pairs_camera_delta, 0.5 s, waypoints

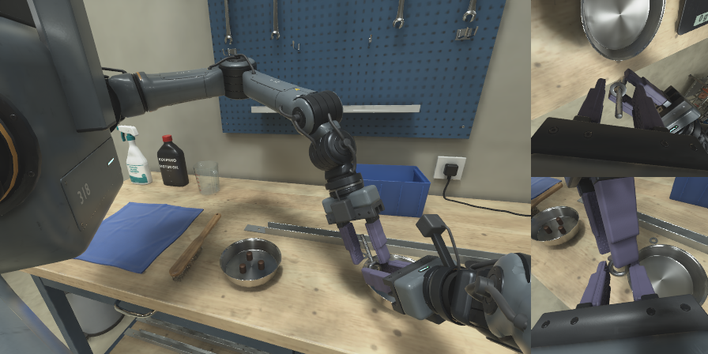R 206 173 456, -26 17 95, 91 -28 30, 31. L 194 145 466, 32 95 -7, 65 -27 -71, 41. Base. Camera 452, -5 -92 -38

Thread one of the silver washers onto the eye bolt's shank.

R: position x=+0 y=+0 z=+0 grip=-29 | L: position x=-12 y=-38 z=+3 grip=+1 | base forward=+0 left=+0 turn_left=+0.0
